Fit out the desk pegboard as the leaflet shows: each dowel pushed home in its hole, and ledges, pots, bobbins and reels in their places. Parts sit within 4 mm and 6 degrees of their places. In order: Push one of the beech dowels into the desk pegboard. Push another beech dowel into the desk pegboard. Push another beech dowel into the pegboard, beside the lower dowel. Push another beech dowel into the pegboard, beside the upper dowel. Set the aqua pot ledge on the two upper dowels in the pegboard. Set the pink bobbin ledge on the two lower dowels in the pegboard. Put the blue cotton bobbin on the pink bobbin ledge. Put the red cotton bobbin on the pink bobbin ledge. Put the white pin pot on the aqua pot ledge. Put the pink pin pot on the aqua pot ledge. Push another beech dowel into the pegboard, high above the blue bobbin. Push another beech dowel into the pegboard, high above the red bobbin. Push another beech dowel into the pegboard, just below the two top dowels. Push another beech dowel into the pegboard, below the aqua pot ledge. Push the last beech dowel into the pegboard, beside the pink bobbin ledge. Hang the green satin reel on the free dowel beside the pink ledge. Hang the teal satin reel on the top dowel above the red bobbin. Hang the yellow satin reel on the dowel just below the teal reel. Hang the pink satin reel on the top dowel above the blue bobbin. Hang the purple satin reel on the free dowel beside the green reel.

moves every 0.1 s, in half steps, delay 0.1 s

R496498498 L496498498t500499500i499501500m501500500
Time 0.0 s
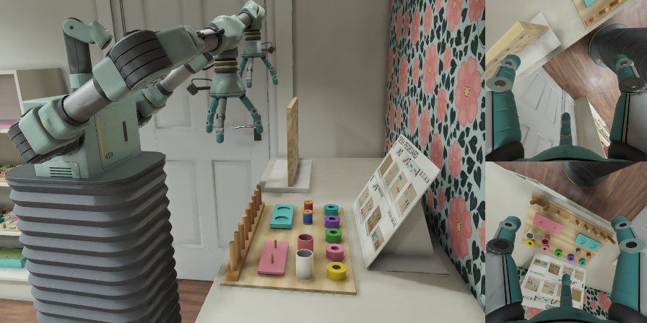C515 R488544491500600500525500597142t500418647i571541647m429541647e450497433 L509521605500600500474500403142t500582647i571459647m429459647e475486549

R491498489500502500500 L497508499500504500500t500491500i492505500m508505500
R482498478500504500500 L497528502500510500500t500488500i490506500m510506500
R469498456500508500500 L497554507500520500500t500489500i490505500m510506500
R455498436500512500500 L496580509500530500500t500492500i491505500m509505500
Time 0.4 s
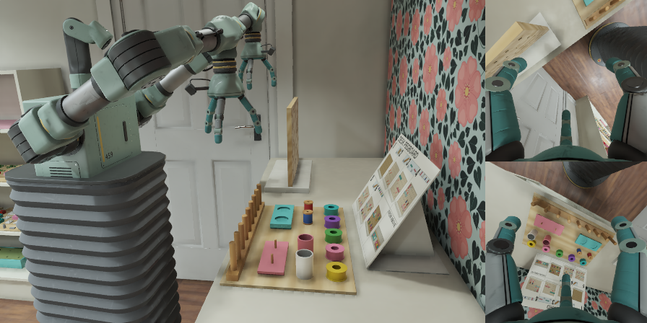C515 R487544489500600500527500596142t500418647i571541647m429541647e449497432 L509524605500600500471500404127t500572647i562464647m438464647e476487548

R442498416500516500500 L497596511500536500500t500494500i490505500m510506500
R430496400500520500500 L495604510500538500500t500495500i490506500m510506500e530562484
R421496389500522500500 L495598510502534499500t500495500i491506500m510505500e527558486
R417496382500524500500 L495582508502530499500t500493500i490506500m510505500
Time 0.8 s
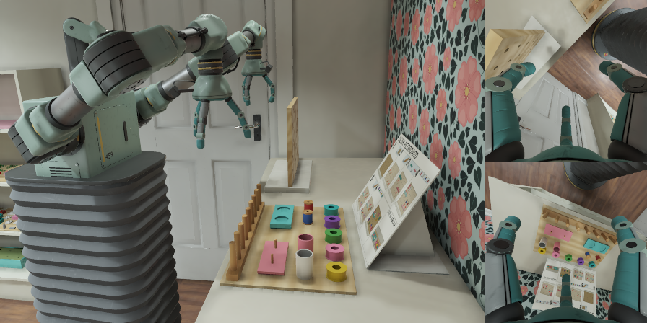C515 R478544476500600500535500594142t500418647i571541647m429541647e443498419 L509539607500600500453499412104t500564647i551471647m449471647e480496546

R413498379500524500500 L494556506502520499500t500492500i490506500m510506500
R413498379500524500500 L495530503500512500500t500492500i490506500m510506500
R414498381500524500500 Lt500492500i490506500m510506500
R417498382499524503500 Lt500491500i495503500m504503500
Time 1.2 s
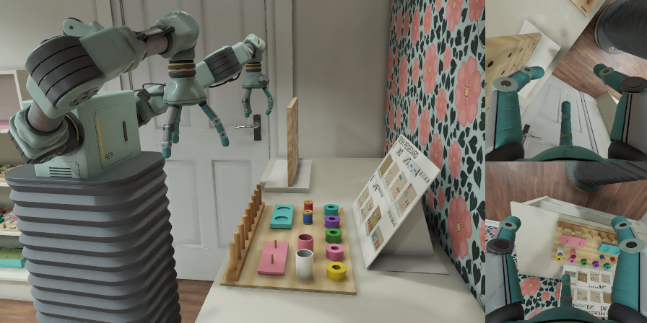C515 R465544456501600500548499588142t500418647i571541647m429541647e428500401 L509549608500600500444500417080t500554647i539478647m461477647e483502544

R417498382499524503500 Lt500492500i495502500m505503500
R417498382499522503500 L498498501t500489500i496502500
R417498382498522501500 Lt500497499i495503499m505503499
R417498382498524501500 Lt500489497i484510495m517510495
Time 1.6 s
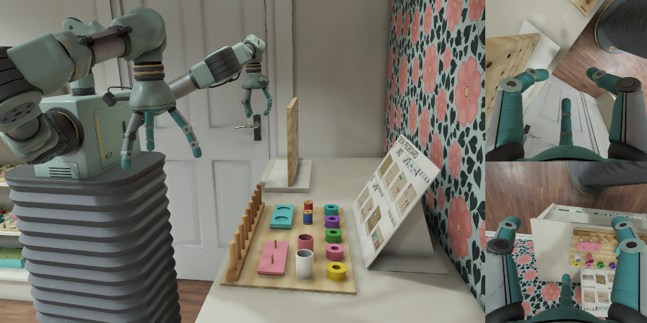C515 R451544437500600501559499581142t500418647i571541647m429541647e408504388 L509549608500600500443500418063t500543647i533481647m467481647e483502544

R416496385498524501500 Lt500497500i498501500m502501500
R416496385500524500500 Lt500489498i491505497m509505497
R423496392500522500500 Lt500500501i508495502m492495502
R430498402498520501500
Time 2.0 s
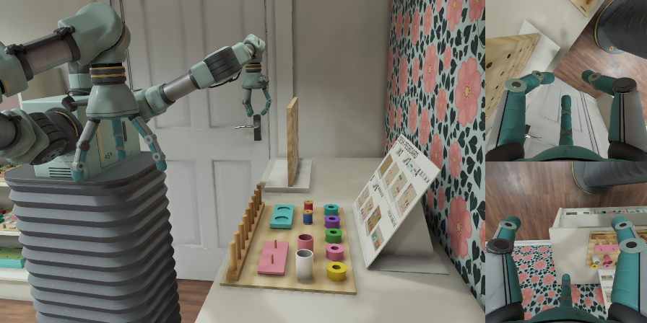C515 R439544420500600501568499573142t500418647i571541647m429541647e387510380 L509549608500600500443500418047t500536646i526485645m474485645e483502544

R443498420498516501500
R456498438498512501500
R471496459498508501500
hold
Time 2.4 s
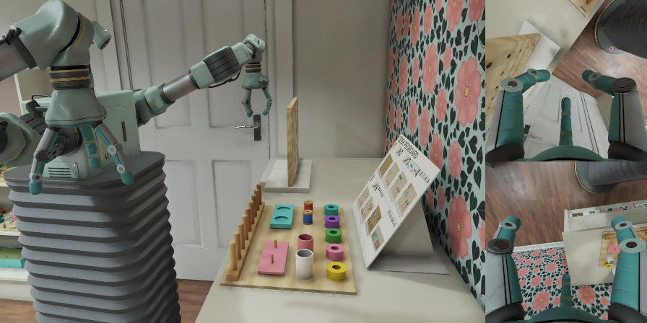C515 R429544405500600501575499566142t500418647i571541647m429541647e372517377 L509549607500600500443500418057t500537646i532482647m468482647e483502544

hold
hold
hold
hold
hold
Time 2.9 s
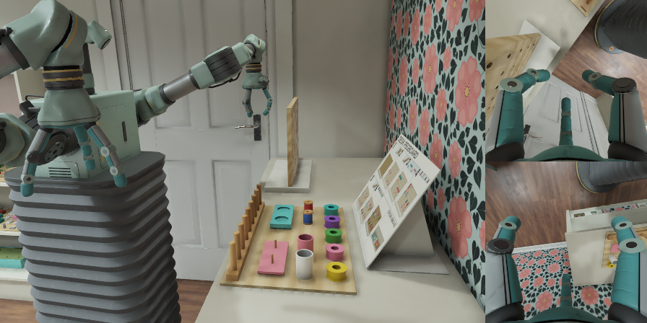C515 R427544402500600500576500565142t500418647i571541647m429541647e370518377 L509549608500600500443500418058t500537646i532481647m468481647e483502544

R497494502
R495494503 L496496505
R496494505
hold
hold
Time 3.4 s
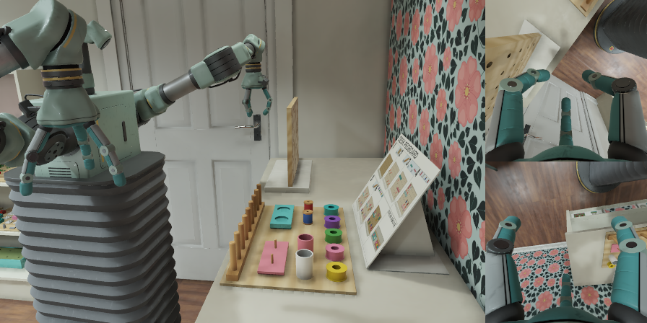C515 R427544402500600500576500565142t500418647i571541647m429541647e370517377 L509549608500600500443500418058t500537646i532481647m468481647e483502544

hold
hold
B502494501
B506484503
R498498497 B511472506
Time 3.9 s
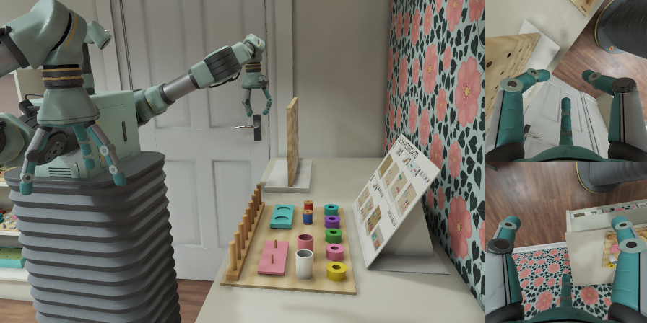C515 R427544402500600500576500565142t500418647i571541647m429541647e370517376 L509549608500600500443500418058t500537646i532481647m468481647e483502544

B515461508
B519451509
B521445510
B522442511
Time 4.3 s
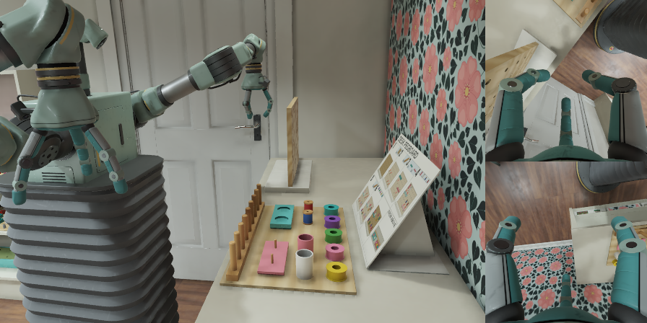C515 R431543388500600500575500567142t500418647i571541647m429541647e375518360 L509549595500600500445500416058t500537646i532481647m468481647e484502530

B522442511
B521445511
B519451509
B516459508
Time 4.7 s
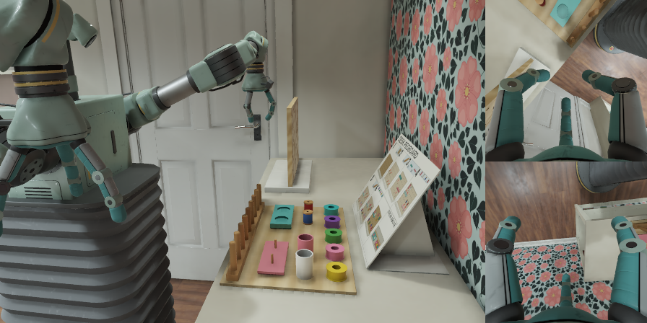C515 R437544365500600501573500569142t500418647i571541647m429541647e383517335 L509548574500600500447500415058t500537646i532481647m468481647e487502508

B512470506
B507482504
hold
hold
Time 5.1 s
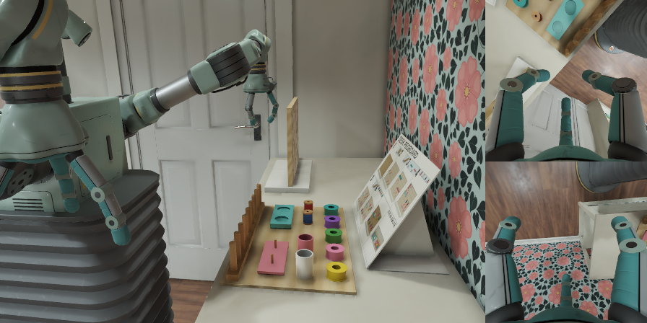C515 R443544349500600501571500570142t500418647i571541647m429541647e388517321 L510548560500600501449500414058t500537646i532481647m468481647e489502497

hold
hold
hold
hold
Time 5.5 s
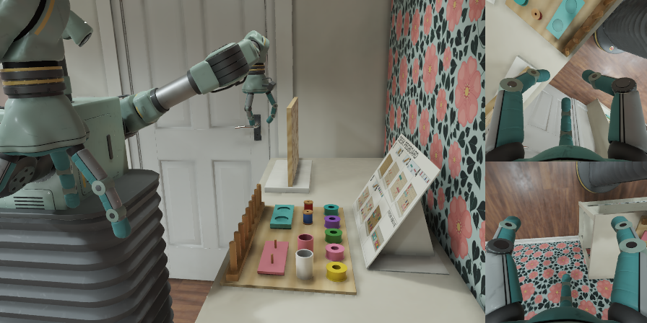C515 R443543351500600500571500570142t500418647i571541647m429541647e388517320 L510549562500600500449500414058t500537646i532481647m468481647e489502496

hold
hold
hold
L495520508500506500500
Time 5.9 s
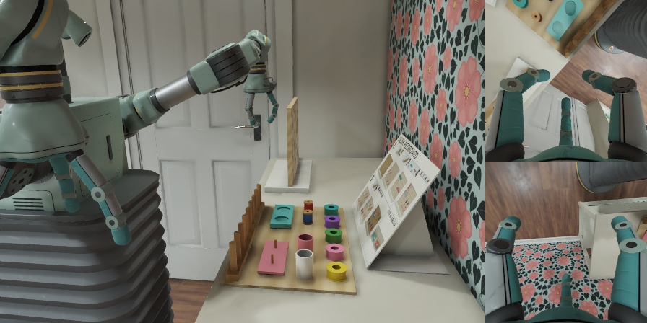C515 R443544349500600501571500570142t500418647i571541647m429541647e388517320 L510548560500600500449500414058t500537646i532481647m468481647e489502495

L494544506500514500500
L494578506500524500500
L493600509500530500500
R498498501 L492616510500536500500e522570494
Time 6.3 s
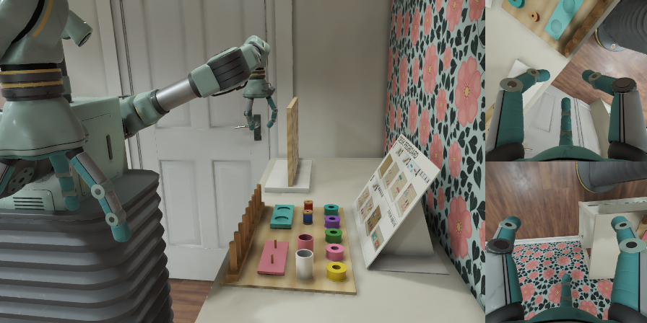C515 R443544350500600500571500570142t500418647i571541647m429541647e388517320 L510554561500600500444500417058t500537646i532481647m468481647e490506495

L490622511500540500500e520572495
L491624508500542500500e519576496
L492626507500540500500e517580497
L493624504500538500500
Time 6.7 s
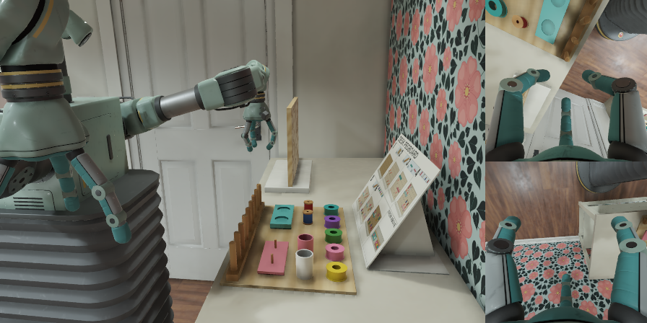C515 R443544350500600500571500570142t500418647i571541647m429541647e388517320 L509574562500600500428500431058t500537646i532481647m468481647e493517494

L495620503499534498500
L497604502499528498500
L498584501499522498500
L498552501
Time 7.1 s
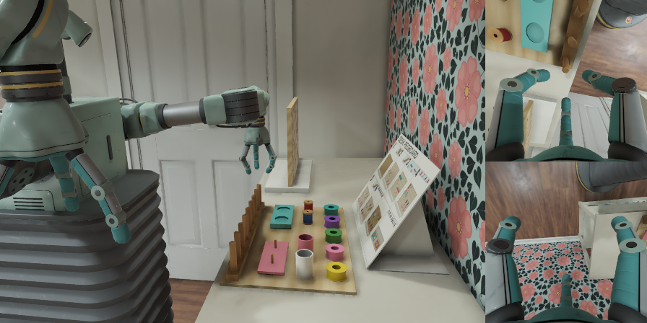C515 R443544350500600500571500570142t500418647i571541647m429541647e388517320 L508594562500600500415500447058t500537646i532481647m468481647e496530494

hold
hold
hold
hold
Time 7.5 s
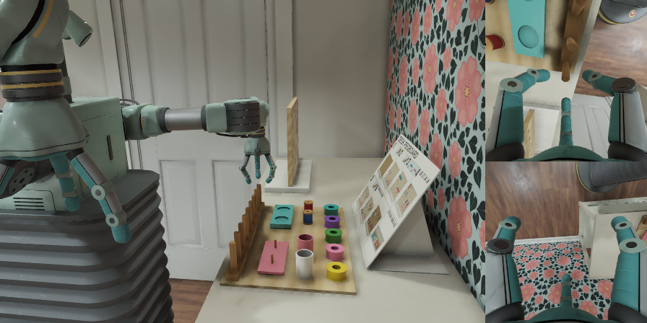C515 R443544350500600500571500570142t500418647i571541647m429541647e388517320 L508600562500600500412500452058t500537646i532481647m468481647e496535494

L500516500t500492500i493504500m507504500
L499534498t500489500i490506500m510506500
L499550498501500502500t500489500i490506500m510506500
L499552498t500489500i489506500m511506500
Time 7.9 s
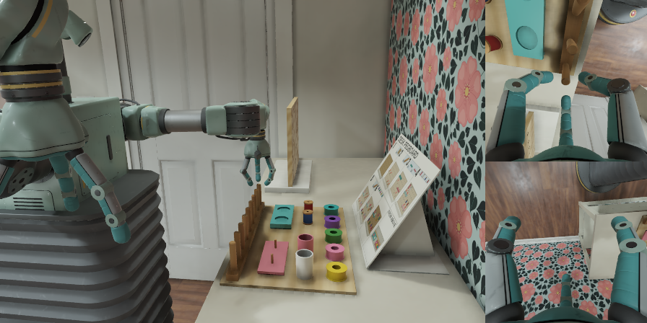C515 R443544350500600500571500570142t500418647i571541647m429541647e388517320 L508604562500600500413500451042t500529646i526485647m475485647e496537494

L500542500t500489500i489506500m511506500
L498528501t500496500i497502499m503502499
Lt500496498i494504497m506504497
L497502502t500497500i497502500m503502500
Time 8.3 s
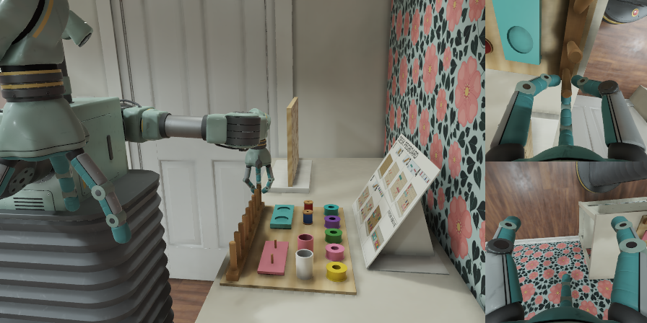C515 R443544350500600500571500570142t500418647i571541647m429541647e388517320 L508610561499600500413499452021t500519646i516491646m484491646e496544494

L497486502t500498499i497501499m503502499e501486502
L499472505502502499500t500495498i494503497m506503497e501474497
L499456522507504500500t500498501i499501501m501501501
L498452543514506501500t500499500i499501500m502501500
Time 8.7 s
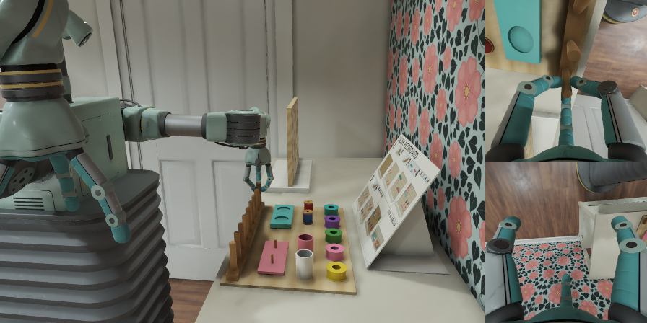C515 R443544350500600500571500570142t500418647i571541647m429541647e388517320 L508608562500600501412500452013t500515645i512493645m488493645e496542493

L499456575524510504500t500496498i493504497m507504497
L497466604534516505500t500492495i487507492m512507492
L498478625540520509500i488506493m511506493
L499484634543522509500i489506494e505552546
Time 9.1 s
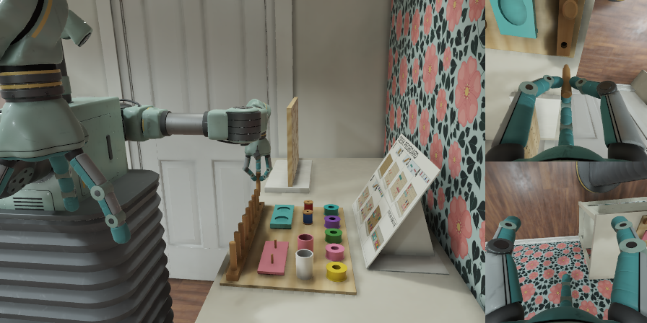C515 R443544350500600500571500570142t500418647i571541647m429541647e388517320 L508602574498599514409504458011t500514645i512493645m489494645e496541497

L501486637546522510500m510505495e502558550
L501488637546522510500
L500488635545524513500
L501490633543524514500
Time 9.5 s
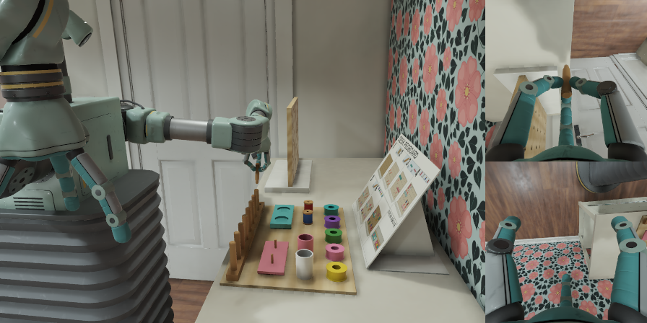C515 R443544350500600500571500570142t500418647i571541647m429541647e388517320 L509600597496592539405508471011t500514645i512493645m489494645e497549505

L503492629544524515500
L503494625544524515500
L505494621544524518500
L505494616542526519500e475570559
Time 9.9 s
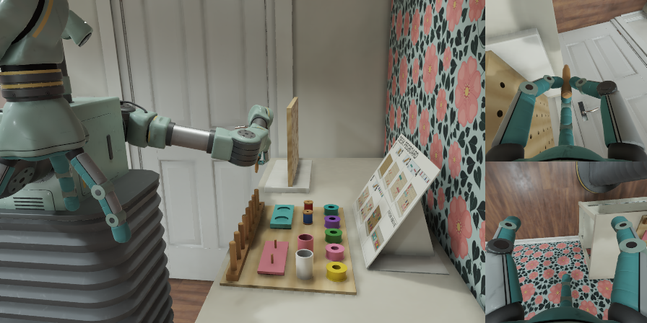C515 R443544350500600500571500570142t500418647i571541647m429541647e388517320 L510598616495582558401505484011t500514645i512493645m489494645e496561515

L506496611542526519500e472568559
L506500604540526520500
L507500596541524522500
L507502589541524522500
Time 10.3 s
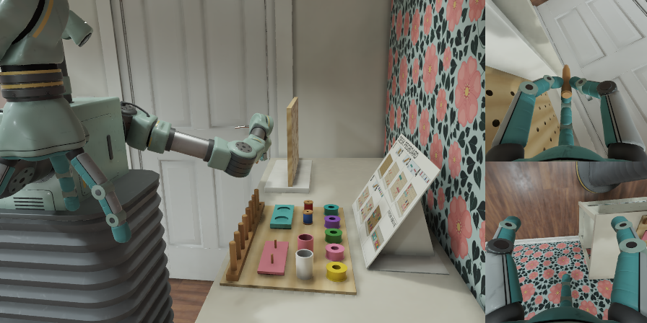C515 R443544350500600500571500570142t500418647i571541647m429541647e388517320 L511597637496563577400495499011t500514645i512493645m489494645e492572525

L506502580541524522500
L508506572539526523500
L508506563539526523500
L507506554537526522500
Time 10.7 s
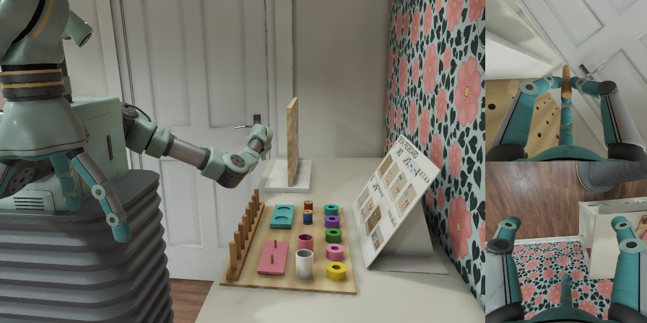C515 R443544350500600500571500570142t500418647i571541647m429541647e388517320 L513598650501544590402481510011t500514645i512493645m489494645e485583534

L505504535527518514500
hold
L500500504507504503500
hold
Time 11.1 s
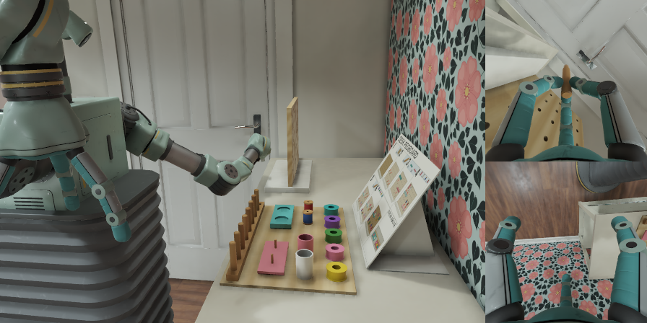C515 R443544350500600500571500570142t500418647i571541647m429541647e388517320 L515598656506531595405472516011t500514645i512493645m489494645e478591539

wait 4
L496496500
hold
hold
hold
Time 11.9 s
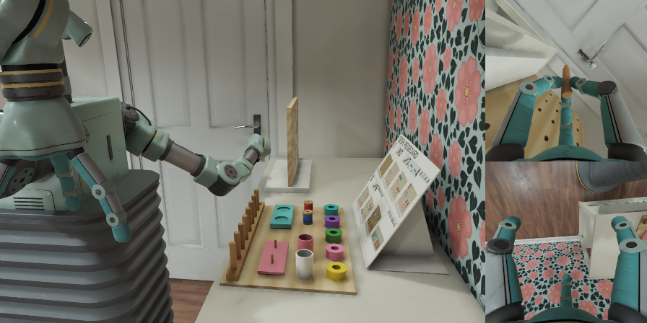C515 R443544350500600500571500570142t500418647i571541647m429541647e388517320 L514598656506530595406471516011t500514645i512493645m489494645e478592539

L501502509511510507500
L502506520524518513500
L503510524532526518500
L503510521535530519500
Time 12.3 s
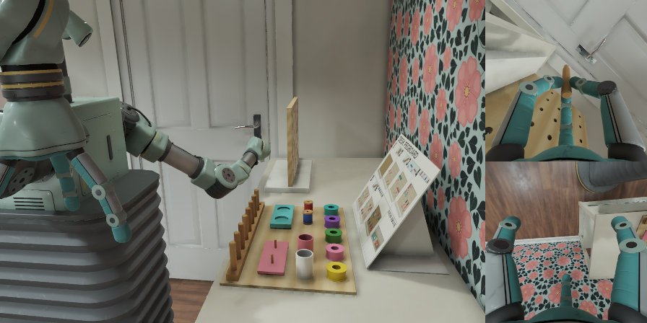C515 R443544350500600500571500570142t500418647i571541647m429541647e388517320 L515599658511524597408466519011t500514645i512493645m489494645e475594540

L503510512536532518500
L503510505536534518500
L501510497535534516500
L500510493534536517500
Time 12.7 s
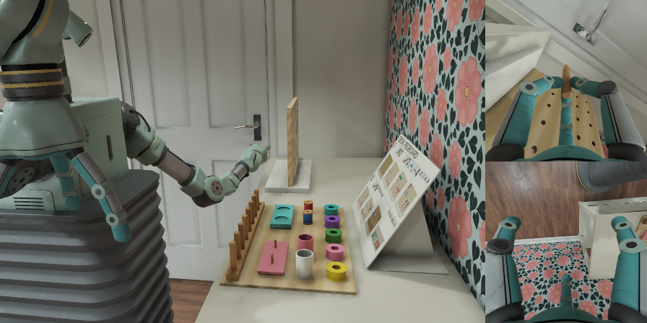C515 R443544350500600500571500570142t500418647i571541647m429541647e388517320 L516600660526506596416452526011t500514645i512493645m489494645e464604544

L500510488533538515500
L499510487532540514500
L499510482529540513500
L498510480529542513500
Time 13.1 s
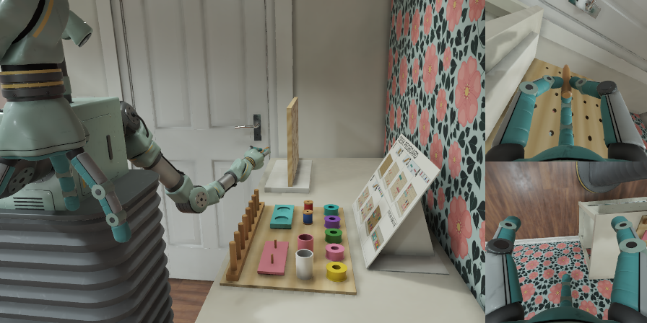C515 R443544350500600500571500570142t500418647i571541647m429541647e388517320 L517602658546492589427440532011t500514645i512493645m489494645e450612549

L496508477527542514500
L496508477527544514500
L496508474526544512500
L495508473526544512500
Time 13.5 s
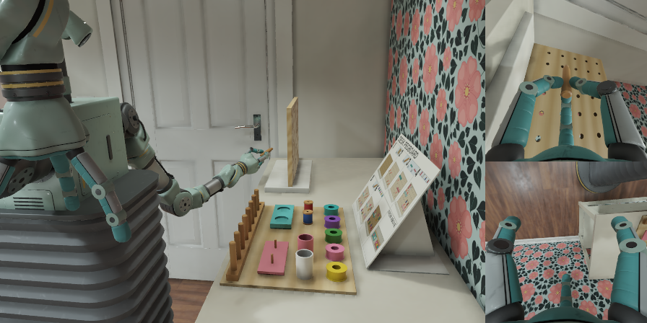C515 R443544350500600500571500570142t500418647i571541647m429541647e388517320 L517603654566483573440429538011t500514645i512493645m489494645e435616556

L496510470524544513500
L494506471524544513500
L495508468523544514500
L494506466523544514500
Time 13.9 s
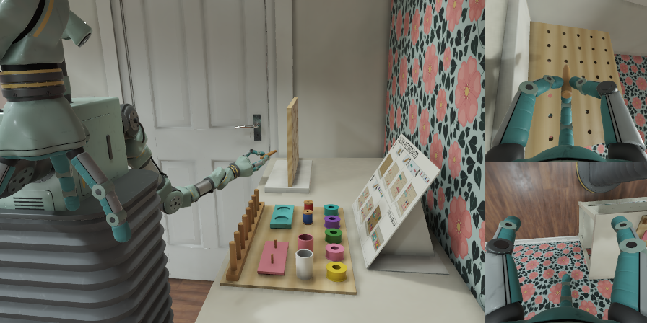C515 R443544350500600500571500570142t500418647i571541647m429541647e388517320 L518605648583480552455420540011t500514645i512493645m489494645e426615562

L494508464523544514500
L495506461523544514500
L495508456524544516500
L494506452524544516500
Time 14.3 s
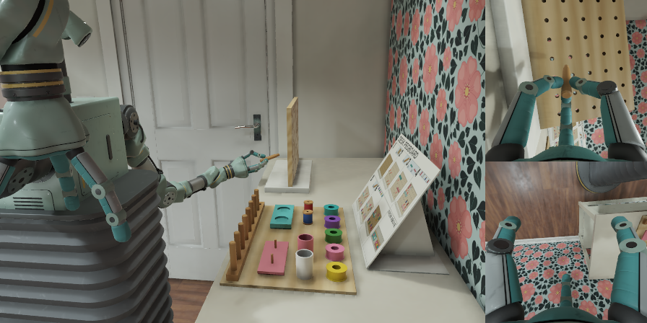C515 R443544350500600500571500570142t500418647i571541647m429541647e388517320 L517606643593481531470413539011t500514645i512493645m489494645e419612569

L494506448524544516500
L492508444525544518500
L493508439525542518500
L493508434525540518500
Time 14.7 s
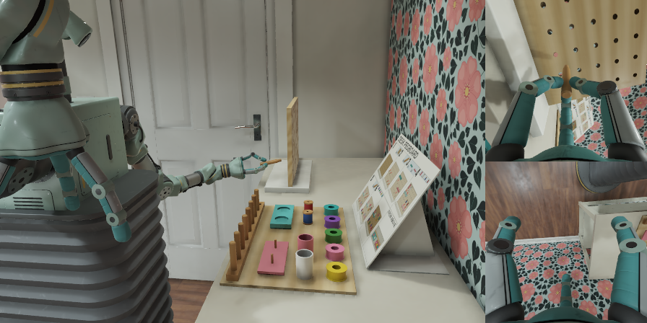C515 R443544350500600500571500570142t500418647i571541647m429541647e388517320 L517608633599489502489405530011t500514645i512493645m489494645e415607576

L499508436524536516500t500493497i490507494
L504506441519530512500
L512504458514520508500
L514500473
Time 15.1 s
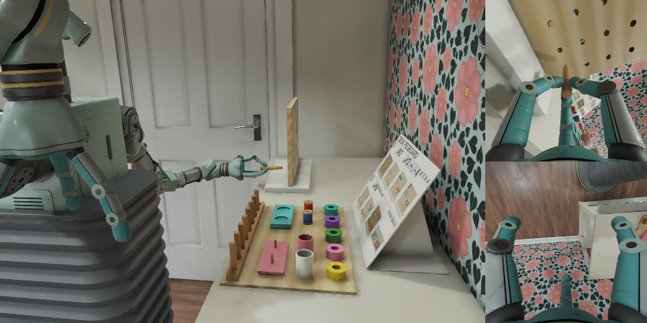C515 R443544350500600500571500570142t500418647i571541647m429541647e388517320 L517610622598498482502402519011t500515645i512494645m489494645e413604580

L511498487
L506498494501502502500
R497498499
hold
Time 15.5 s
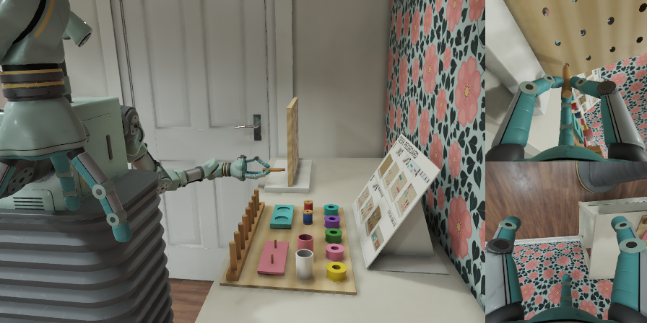C515 R443544350500600500571500570142t500418647i571541647m429541647e388517320 L519611619598500479503401517011t500515645i512494645m489494645e413603580

hold
hold
hold
L499496498
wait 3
L501496497
L504496495
L509496492
